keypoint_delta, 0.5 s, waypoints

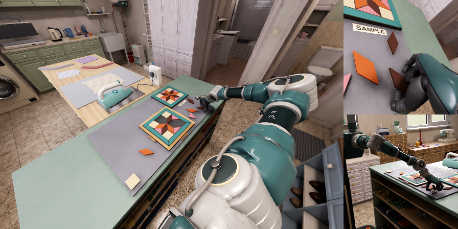R 224 556 636, 0 100 -1, -12 1 99, 29, tips 16 17 107, 16 78 108, 6 43 74, -10 40 66, -21 39 59. Base. Head -48 44. Camera 575, 0 70 72, 100 0 0

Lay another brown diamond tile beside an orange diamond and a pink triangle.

R500507501498500512501500489t501506499i501489500m500500500r500500499l500500500 B500500500
